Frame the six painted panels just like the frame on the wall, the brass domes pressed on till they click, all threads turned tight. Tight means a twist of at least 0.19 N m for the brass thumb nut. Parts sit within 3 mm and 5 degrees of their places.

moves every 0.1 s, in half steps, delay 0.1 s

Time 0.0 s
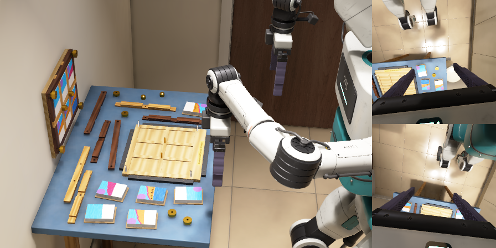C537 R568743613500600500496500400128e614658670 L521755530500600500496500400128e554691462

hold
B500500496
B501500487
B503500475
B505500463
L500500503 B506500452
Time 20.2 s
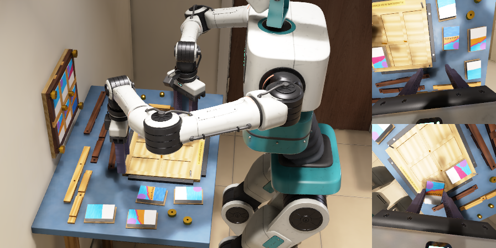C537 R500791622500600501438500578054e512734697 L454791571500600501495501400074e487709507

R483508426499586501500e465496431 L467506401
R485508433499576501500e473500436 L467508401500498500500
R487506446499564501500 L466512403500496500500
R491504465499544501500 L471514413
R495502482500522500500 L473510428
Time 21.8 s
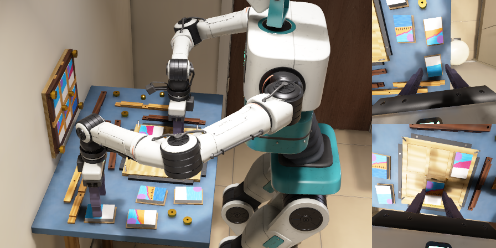C537 R496794603501600499510501600054e503736677 L441796535500600500499500400074e498712489

R503524500 L500530500
R501520499497500497500 L500526500
R501512499 L500516500
R499508501 L500508500500500500473
R500504506 L500504500
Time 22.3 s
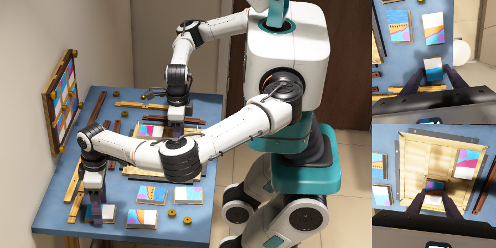C537 R496800602503600496510504599054e505740679 L441803535500600500499500400074e497715490

R502502507
R502502504506500500500
R500502503510500498500
R496502502508500499500
R492502501
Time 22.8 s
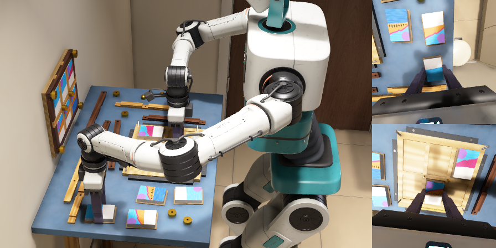C537 R496801603504600499510501599054e505739678 L441804535500600500499500400054e497715490

R493502499502500504500 L500498500501500501490
R496502499500500506500
R500502500500500506500 L499500499500500500500
R504502498
hold
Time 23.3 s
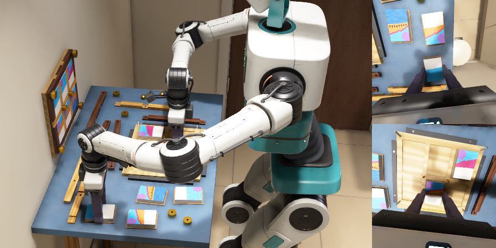C537 R496801603501600500510500599054e504739677 L441803535500600500499500400054e497715490

hold
hold
R501500499500500500511
hold
hold
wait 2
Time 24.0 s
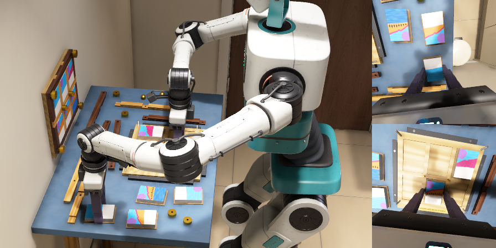C537 R496801602500600500510500600065e504739677 L441804535500600500499500400054e497715490

hold
R499496501 L500496500
R499490501 L500488500
R500476500 L500470500
R500460500 L501448501
R500456503500494500500 L503444508e500470497
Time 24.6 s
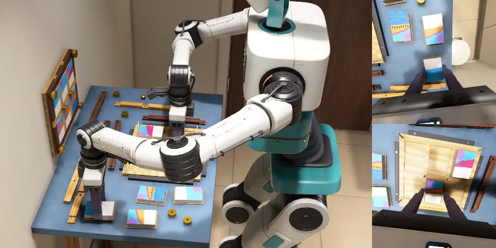C537 R496797603500600500510500599065e504738677 L441799534500600500499500400054e498713489

R498466509500486500500 L508458518
R491480522501472499466 L519476536499502499500
R485492535501452499500 L532490560500504500500
R482498548500434500500 L542498580500504500500
R479500554500424500500 L548500588501504499500
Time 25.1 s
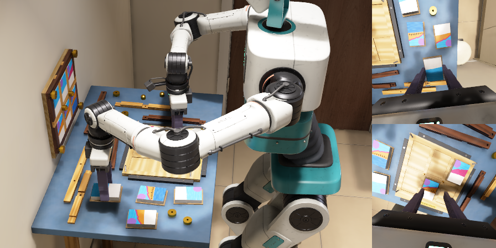C537 R494791609500600501481499598065e503733681 L447791545499600500497500400054e497709490

R478500555500420500500 L550502592501506499500
R478500558500418500500 L550504592
R478500558500418500500 L550506592500504500500
R479500557500418500500 L550506592500506500500e472500556
R479500557500418500500 L546508586e475498555
